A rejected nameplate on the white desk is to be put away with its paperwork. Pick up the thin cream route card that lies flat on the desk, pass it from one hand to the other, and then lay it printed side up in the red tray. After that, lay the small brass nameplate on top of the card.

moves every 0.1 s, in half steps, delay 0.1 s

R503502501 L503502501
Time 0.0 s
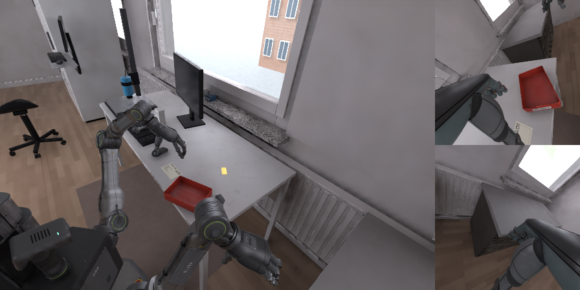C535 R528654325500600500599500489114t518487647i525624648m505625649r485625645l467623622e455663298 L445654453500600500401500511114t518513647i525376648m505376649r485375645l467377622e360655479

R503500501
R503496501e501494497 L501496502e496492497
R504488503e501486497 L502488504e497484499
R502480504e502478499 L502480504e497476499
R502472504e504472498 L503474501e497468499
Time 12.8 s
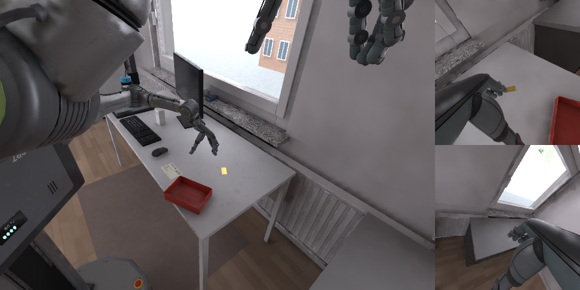C535 R528507325500600500599500489114t518487647i525624648m505625649r485625645l467623622e455516297 L488661468484594470410474466114t518513647i525376648m505375649r485375645l467377622e393602507

hold
L504504503
L504506503
hold
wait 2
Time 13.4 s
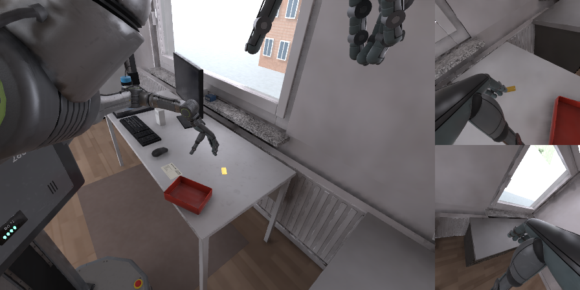C535 R528507325500600500599500489114t518487647i525624648m505625649r485625645l467623622e455516297 L488662469484594470410474466114t518513647i525376648m505375649r485375645l467377622e393603506

Lt502499500i500499500
Lt528482503i501489495m500494499r500498500
Lt561448492i503477489m500480496r499488496l498497498
Lt566415469i505461475m500461487r497475489l495493496
Lt531399448i505466474m500454477r496470484l490484488
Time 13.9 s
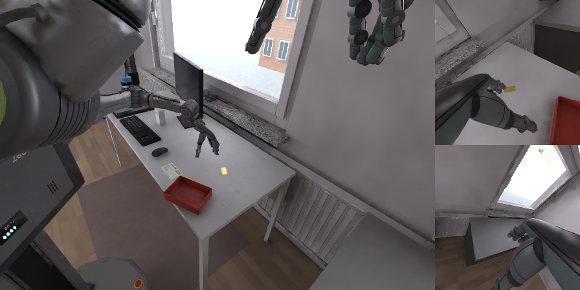C535 R528507325500600500599500489114t518487647i525624648m505625649r485625645l467623622e455516298 L488662469484594470410474466100t568478645i527360641m505360647r484366642l466376622e393603506

Lt486416450i504480481m501474485r496473482l488479481
Lt472451470i502493492m501488489
Lt482482490i501495494m500493492r498489490
Lt492495498r499493493l498497496
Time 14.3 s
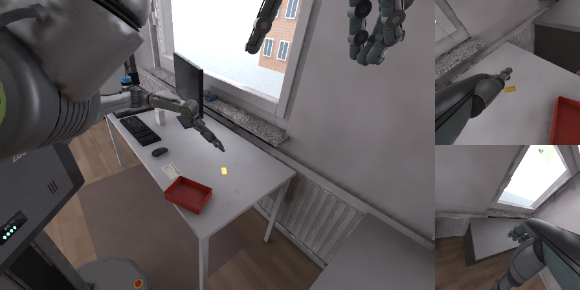C535 R528507325500600500599500489114t518487647i525624648m505625649r485625645l467623622e455516297 L488662469484594470410474466032t571379589i531335623m505323626r480334623l454357605e393603506

Lm500497497r499495495l499497496
Ri501500500r500496501 Li500495495m500499499
Ri502500500m501500500r500473498l501485506
Ri502500500m502500500r501433476l505449504
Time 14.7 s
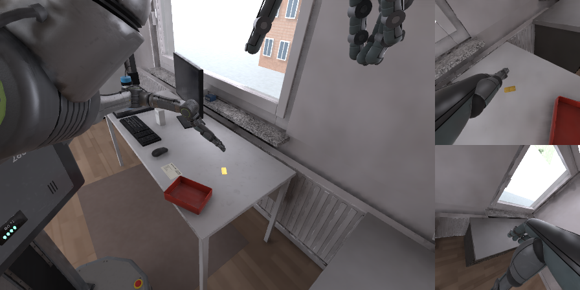C535 R528507325500600500599500489114t518487647i526624649m505625649r485615645l467619625e455516297 L488662469484594470410474466033t566376589i531332619m505318621r479328616l453356604e393603506

Ri502501500m502500500r503432446l509428476 Li501497496
Rm502500500r504461441l506446447 Li501497496
Ri501500500r502491462l503479450 Li501495494
Rl500498477
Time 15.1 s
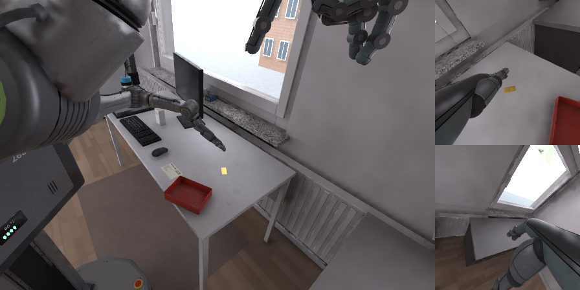C535 R528507325500600500599500489114t518487647i528624649m507625649r488548586l475545587e455516297 L488662469484594470410474466034t566376589i532331618m505318621r479328616l453356604e393603506

Rl500501492 Li500497496
R506506503t500502501i500498500m500498500r500500499l501501496 L501504502i500499498
R512520505502500504500t500506501i500495500m500494500r500500499 L496506500i500501500
R520542508506502506500t500509501i500493500m500491500 L486512499i500502502
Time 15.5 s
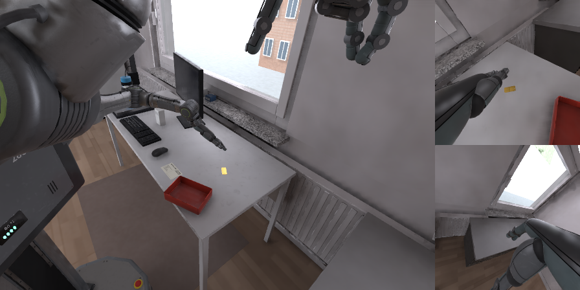C535 R528508325500600500599500489112t518489647i528617651m508622649r488548579l475546571e455517297 L488662469484594470410474466036t566376589i532328613m505318621r479328616l453356604e392603507

R533572512510502510500t500511501i500494499m500490500 L475520495502498499500
R546596514512504514500t500509500m500490500 L464526492504498498500
R553614515514504518500i500495499m500490500 L457528491505496497500
R554622517517504518500t500503498i500493499m500489500 L453528489504496495500
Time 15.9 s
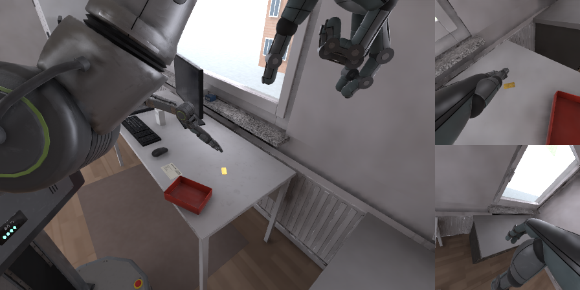C535 R534521326494600506599507487091t518501649i528610650m508610649r488548579l475546571e459524297 L483665467485595472410475465035t566376589i532329615m505318621r479328616l453356604e389601507

R551624518517504518500t500506500i500490500m500489500 L451528490504496495500
R548624518518506517500t500509500i501490500m500489500 L450530488504498495500
R543626518517508518500t500510500i500490500m500490500 L450530488504498495500
R539630518517508518500t500510500i500490500m500490500 L451530485504498495500
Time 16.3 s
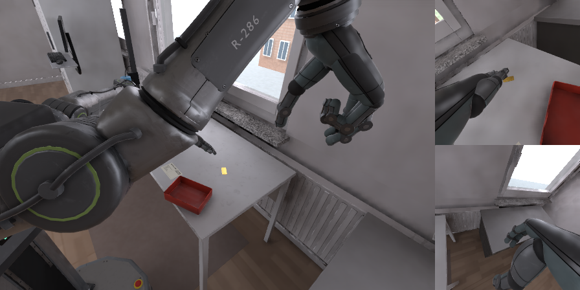C535 R542543330482597517597520486070t518509648i528598649m508596649r488548579l475546571e465536295 L474670465489596475410480462035t566376589i532329615m505318621r479328616l453356604e382596509

R534632516518508520500t500511500i500489500m500490500 L450528488504496495500
R529632516519508519500t500511500i500489500m500489500 L450528491504496495500
R526632515519510519500t500510500i500489500m500489500 L449526493503496494500
R523634517519510519500t500510500i500494500m500495500 L449526493503498494500
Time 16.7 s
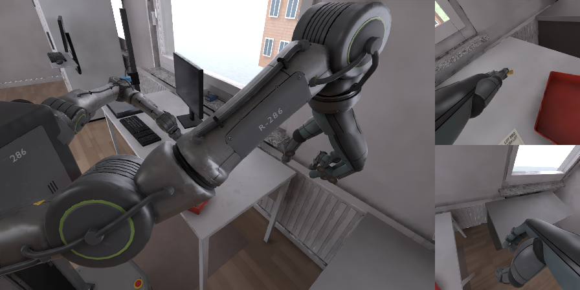C535 R546566333472591529593534484043t518522648i528584649m508582649r488548579l475546571e470550294 L465674463493597478410484459035t566376589i532329615m505318621r479328616l453356604e376594509

R518634520518510522500t500510500i500494500m500496500 L448524496503498494500
R512634518518510522500t500503499i500496499m500497499 L446524497501498493500
R508634519518512522500t500499500i500499500m500499500 L445524500501498493500
R503636519518514522500t500501500i500499500 L446524501
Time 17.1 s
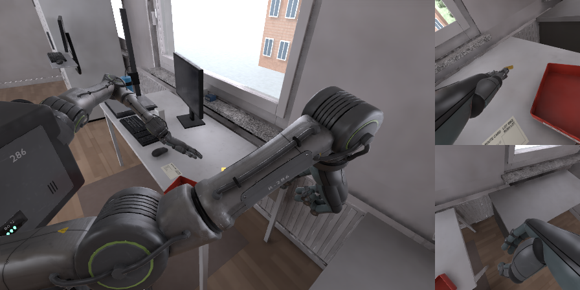C535 R548589336462583541586548483027t518531648i528576649m508576649r488548579l475546571e472564292 L455678462498598479410490457035t566376589i532329615m505318621r479328616l453356604e368592509

R500636521519514524500t500503500 L446522506500500496500
R497636520519514524500t500502500m500499500 L448522509500500496500
R492634518518516525500t500510498i499495499m500495498r500500498l500501498 L447522510497500495500
R484634520519516526500t500501500i500501500m500500499r499500500l500501500 L447522510
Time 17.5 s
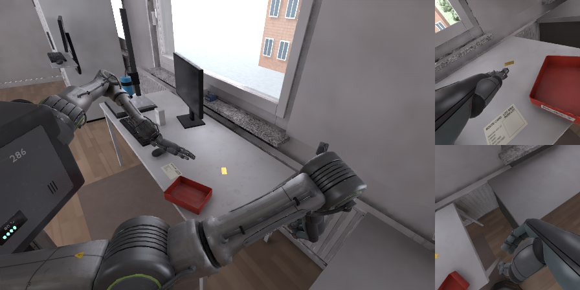C535 R547616341454569556575564483022t518535647i528575649m508575649r488548578l475546570e473584291 L444682463503598479410493457035t566376589i532329615m505318621r479328616l453356604e359586509

R480634522519518526500t500500501m500502500r500500501l500500501 L447524510498500496500
R476634522519518526500m500503501r500500501 L447524510500498496500
R474632523519518526500 L448524509
R469630523519518528500 L447524508498498496500
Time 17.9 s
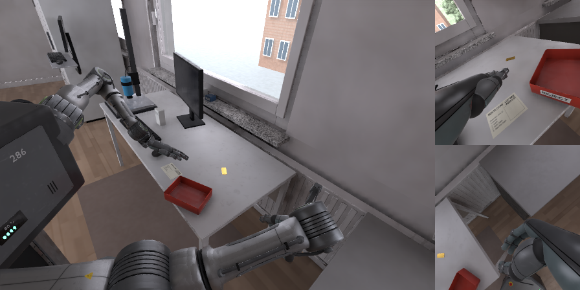C535 R543636344451556567563576483024t518535648i528577649m508577649r488548579l475547571e471596290 L435685465505598479410496457035t566376589i532329615m505318621r479328616l453356604e353584508

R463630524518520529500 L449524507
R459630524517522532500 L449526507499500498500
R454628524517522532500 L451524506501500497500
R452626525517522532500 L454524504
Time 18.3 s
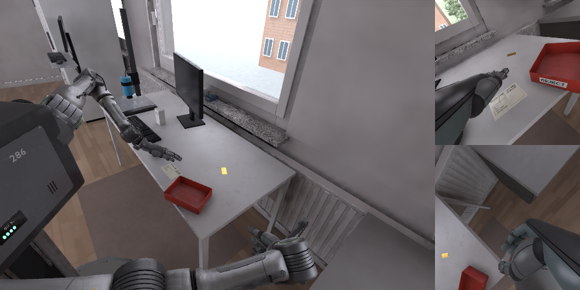C535 R535659349451538579546588486024t518535648i528577649m508577649r488548579l475546571e467612289 L426689466507597478410497456035t566376589i532329615m505318621r479328616l453356604e343585505

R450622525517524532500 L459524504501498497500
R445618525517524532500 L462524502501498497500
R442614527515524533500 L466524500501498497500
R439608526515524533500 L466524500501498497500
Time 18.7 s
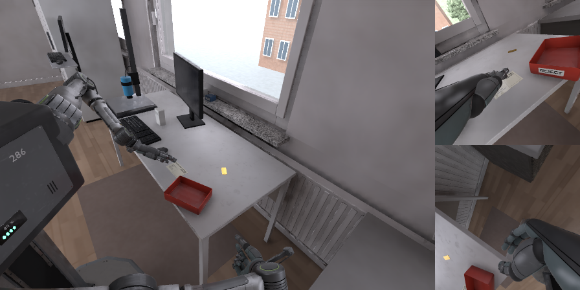C535 R525679354458519589525596491024t518535648i528577649m508577649r488548579l475546571e460627289 L418693466510597479410499456035t566376589i532329615m505318621r479328616l453356604e332589501

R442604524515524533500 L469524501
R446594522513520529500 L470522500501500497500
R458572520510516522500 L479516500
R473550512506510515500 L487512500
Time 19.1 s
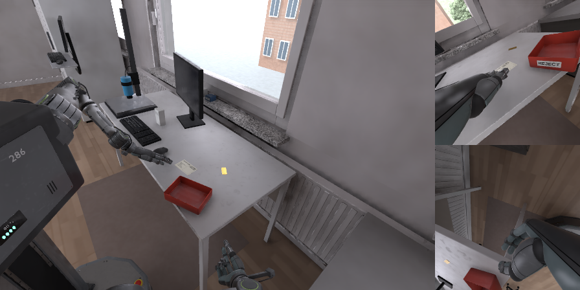C535 R514697359469502595504600499024t518535648i528577649m508577649r488548579l475546571e451642289 L412697466512597480411502455035t566376589i532329615m505318621r479328616l453356604e321595495

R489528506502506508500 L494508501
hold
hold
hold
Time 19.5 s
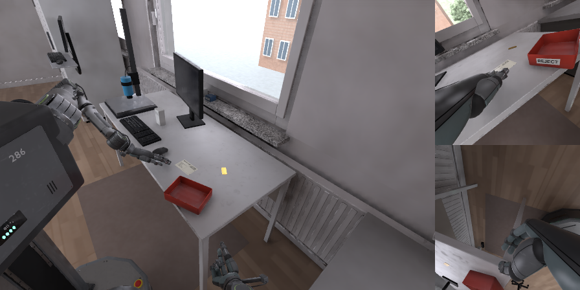C535 R512700359472500596500600500024t518535648i528577649m508577649r488548579l475546571e449644289 L411698466512597480411502455035t566376589i532329615m505318621r479328616l453356604e320595494

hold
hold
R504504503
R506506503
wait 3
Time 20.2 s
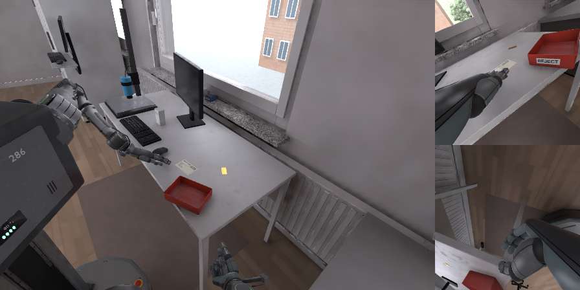C535 R513701360471500596500600500024t518535648i528577649m508577649r488548579l475546571e450642289 L411698466512597480411502455035t566376589i532329615m505318621r479328616l453356604e320595494

hold
L511502508
L522502516498504501500
L540504529497510504500
L555504539496514505500
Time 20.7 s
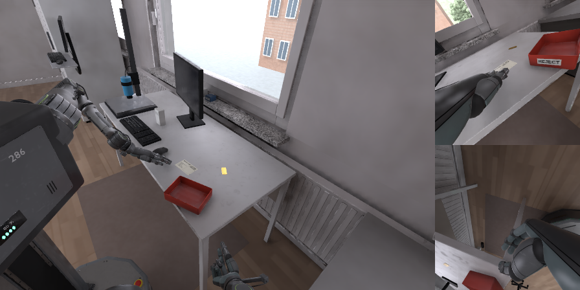C535 R513701359472500596500600500024t518535648i528577649m508577649r488548579l475546571e450642289 L412698467512597480410502456035t566376589i532329615m505318621r479328616l453356604e322594496

L563506546496516505500
L563504546496516505500
L551504536497512504500
L537504528497508504500
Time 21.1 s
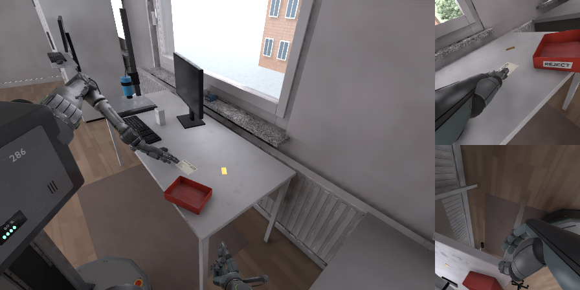C535 R513701360472500596500600500024t518535648i528577649m508577649r488548579l475546571e450642289 L422698474507597476406498465035t566376589i532329615m505318621r479328616l453356604e336589503

L521504514498504501500
hold
hold
hold
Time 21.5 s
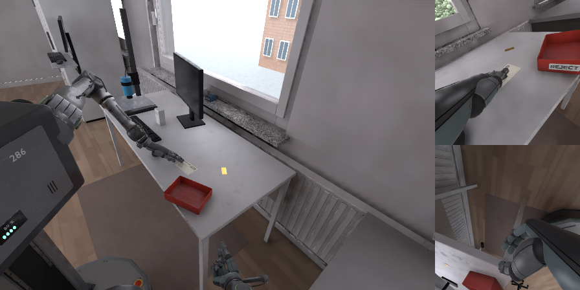C535 R513701359472500596500600500024t518535648i528577649m508577649r488548579l475546571e450643289 L426698477504597474405496468035t566376589i532329615m505318621r479328616l453356604e341588505

hold
L504504503
L504506503
L503510501
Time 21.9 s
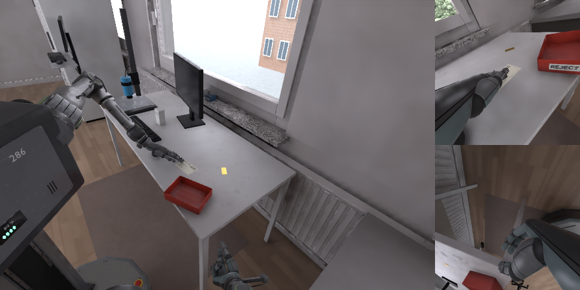C535 R513701359472500596500600500024t518535648i528577649m508577649r488548579l475546571e450643289 L427698477505597475405496468035t566376589i532329615m505318621r479328616l453356604e341588505

L503514501
L503514501
L501514502
L501514502
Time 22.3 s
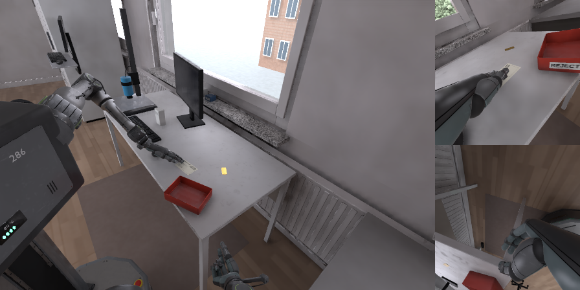C535 R513701359472500596500600500024t518535648i528577649m508577649r488548579l475546571e450642289 L427700477505597475405496468035t566376589i532329615m505318621r479328616l453356604e340591504

L503516501
L503516501
L503516501
L503504501m500501502
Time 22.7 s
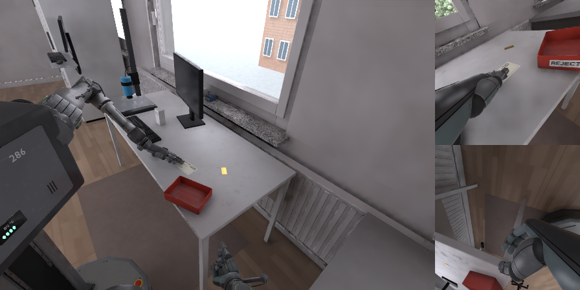C535 R513701359472500596500600500024t518535648i528577649m508577649r488548579l475546571e450642289 L427702477505597475405497468035t566376589i532329615m505317620r479327615l453356604e337595502

L501500502r500501501
hold
Lr500501501
hold
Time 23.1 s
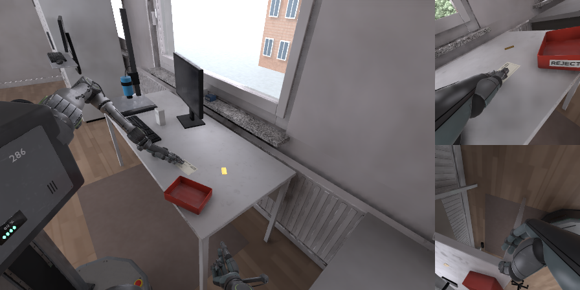C535 R513701359472500596500600500024t518535648i528577649m508577649r488548579l475546571e450642289 L427702477505597475405497468035t566376589i532329615m505317621r479327615l453356604e338595503

hold
Lr500501501
L504504503
L504506503
L509506500498502501500
L514506497r500501501
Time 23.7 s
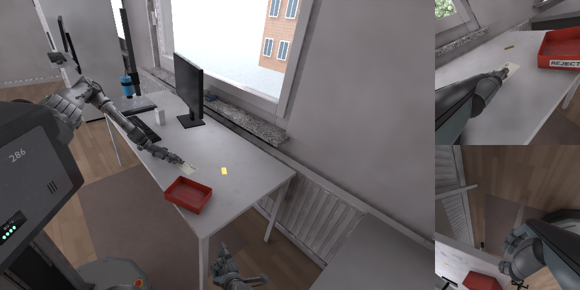C535 R513701359472500596500600500024t518535648i528577649m508577649r488548579l475546571e450642289 L427702477505597475405497468035t566376589i532329615m505317621r479328616l453356604e338595503

L524504494499504503500
L531504490499506503500
L538502487497508504500r500501502
L543502486497508504500
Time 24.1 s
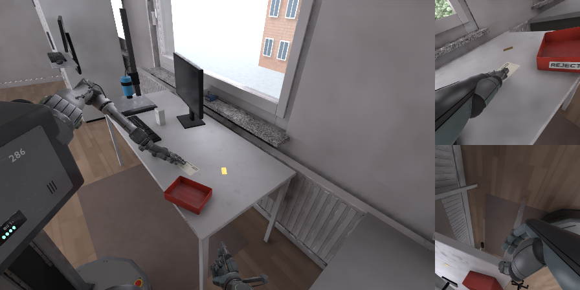C535 R513701359472500596500600500024t518535648i528577649m508577649r488548579l475546571e450642289 L430702476505597475405497470035t566376589i532329615m505317621r479328616l453355604e339598503

L544502485496508505500
L546504485496508505500r500501501
L547504482496508505500
L549502481497508506500
